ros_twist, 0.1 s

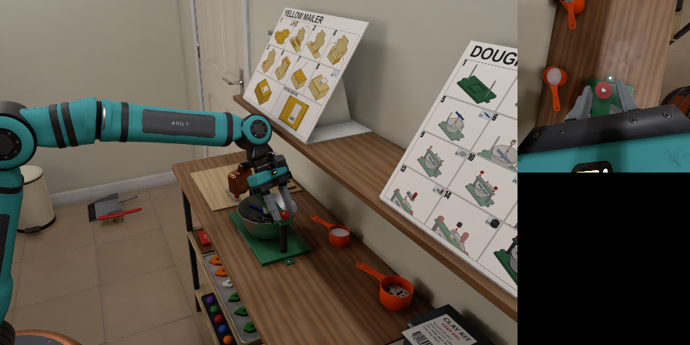R 858 -27 140, 23 -44 -87, -88 -48 1, 42. Base. Camera 557 -900 722, 23 86 -45, 96 -27 -2

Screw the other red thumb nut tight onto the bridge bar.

twist: {linear: {x: -0.077, y: 0.089, z: 0.081}, angular: {x: 0.03, y: 0.09, z: 0.00}}
gripper: {position: 0.042}
cmd_vel: {linear: {x: 0.000, y: 0.000}, angular: {z: 0.00}}
